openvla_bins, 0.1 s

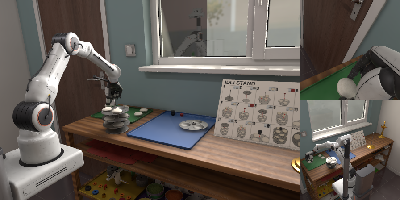R -289 30 1621, -15 95 26, 1 -26 97, 29, tips 22 31 176, 22 101 178, 9 62 95, -14 59 84, -31 58 76. Base. Camera 1312, -6 -97 -25

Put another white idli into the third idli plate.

134 122 112 127 121 127 26 128 128 128 128 128 128 128 128 128 128 128 128 128 128 128 128 128 128
